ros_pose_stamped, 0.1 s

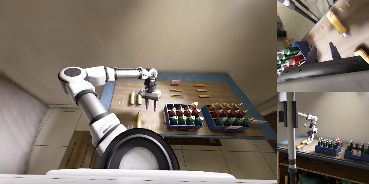R 543 -78 893, -54 -9 -84, 38 87 -33, 42. Base. Camera 245 1 1452, 61 1 -79, 2 -100 0
pose: {position: {x: 0.5425, y: -0.0779, z: 0.8930}, orientation: {x: -0.233, y: -0.930, z: 0.111, w: 0.260}}
gripper: {position: 0.0424}
base: {forward: 0.0000, left: 0.0000, turn_left: 0.000}

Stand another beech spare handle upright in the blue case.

pose: {position: {x: 0.5296, y: -0.0293, z: 0.8806}, orientation: {x: -0.085, y: -0.945, z: 0.041, w: 0.314}}
base: {forward: 0.0000, left: -0.0002, turn_left: 0.000}
